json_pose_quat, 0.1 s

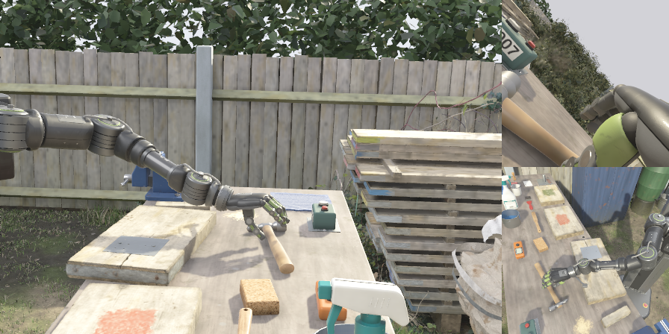R 548 -577 51, 31 -50 -81, 59 -57 58, 52, tips 15 10 113, 25 82 114, 6 74 114, -12 76 111, -28 76 99. Camera -514 -1638 537, 66 72 -22, 74 -67 3
{"arm": {"position": [0.548, -0.577, 0.051], "rotation": [0.305, 0.883, 0.351, 0.056], "gripper": 0.052, "thumb": [0.015, 0.010, 0.113], "index": [0.025, 0.082, 0.114], "middle": [0.006, 0.074, 0.114], "ring": [-0.012, 0.076, 0.111], "little": [-0.028, 0.076, 0.099]}}

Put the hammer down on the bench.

{"arm": {"position": [0.544, -0.574, 0.083], "rotation": [0.304, 0.884, 0.351, 0.055], "gripper": 0.058, "thumb": [0.016, 0.014, 0.114], "index": [0.025, 0.092, 0.113], "middle": [0.006, 0.084, 0.114], "ring": [-0.012, 0.084, 0.111], "little": [-0.029, 0.084, 0.097]}}
